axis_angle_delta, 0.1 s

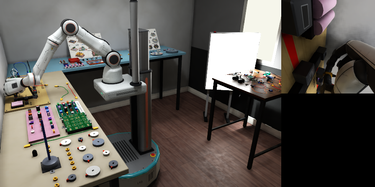R 739 -225 893, 3 -87 -49, 100 3 0, 0, tips 26 55 154, 30 79 155, 9 64 89, -14 61 79, -31 59 72. Base. Camera 606 1560 1516, -41 -82 -39, -89 45 -2

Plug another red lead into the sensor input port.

position: -0.2 -0.1 -0.6; rotation: -0.05 1.00 -0.02 0.3; gripper: 0.0; thumb: 0.3 1.5 -0.7; index: -0.1 -1.6 -1.0; middle: 0.0 0.0 0.0; ring: 0.0 0.0 0.0; little: 0.1 -0.1 0.1
base: 0.0 0.0 0.0
